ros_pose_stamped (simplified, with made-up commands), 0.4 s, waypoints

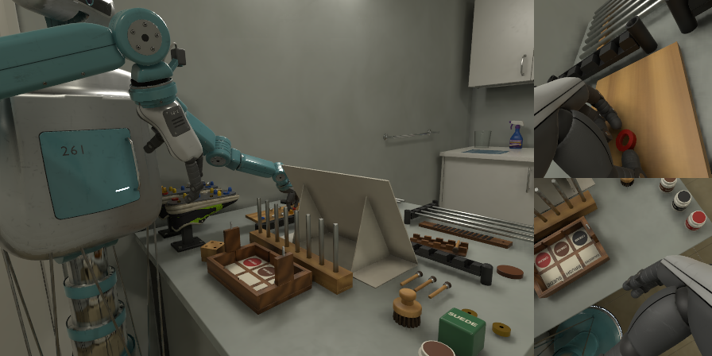R 412 -7 337, -72 23 -66, 69 19 -69, 96, tips 15 -12 123, 21 106 124, 4 106 125. L 168 819 7, 0 0 -100, 13 -99 0, 18, tips 17 -24 106, 17 -70 107, 7 -44 74. Base. Camera 861 -341 416, -57 80 -18, 82 58 -4
right_pose: {position: {x: 0.4121, y: -0.0065, z: 0.3375}, orientation: {x: -0.612, y: -0.673, z: 0.173, w: 0.378}}
right_gripper: {position: 0.0960}
right_thumb: {thumb_x: 0.0150, thumb_y: -0.0121, thumb_z: 0.1231}
right_index: {index_x: 0.0212, index_y: 0.1057, index_z: 0.1242}
right_middle: {middle_x: 0.0040, middle_y: 0.1063, middle_z: 0.1253}
left_pose: {position: {x: 0.1676, y: 0.8187, z: 0.0073}, orientation: {x: -0.998, y: -0.067, z: -0.001, w: 0.001}}
left_gripper: {position: 0.0179}
left_thumb: {thumb_x: 0.0171, thumb_y: -0.0237, thumb_z: 0.1062}
left_index: {index_x: 0.0171, index_y: -0.0696, index_z: 0.1069}
left_middle: {middle_x: 0.0065, middle_y: -0.0437, middle_z: 0.0738}
base: {forward: 0.0000, left: 0.0000, turn_left: 0.000}

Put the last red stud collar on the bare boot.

right_pose: {position: {x: 0.4122, y: -0.0057, z: 0.3377}, orientation: {x: -0.612, y: -0.673, z: 0.173, w: 0.378}}
right_thumb: {thumb_x: 0.0150, thumb_y: -0.0120, thumb_z: 0.1231}
right_index: {index_x: 0.0212, index_y: 0.1056, index_z: 0.1243}
left_pose: {position: {x: 0.1671, y: 0.8181, z: 0.0041}, orientation: {x: -0.998, y: -0.067, z: 0.001, w: -0.001}}
left_gripper: {position: 0.0113}
left_thumb: {thumb_x: 0.0171, thumb_y: -0.0287, thumb_z: 0.1062}
left_index: {index_x: 0.0171, index_y: -0.0655, index_z: 0.1079}
left_middle: {middle_x: 0.0065, middle_y: -0.0437, middle_z: 0.0739}
base: {forward: 0.0002, left: -0.0003, turn_left: 0.000}
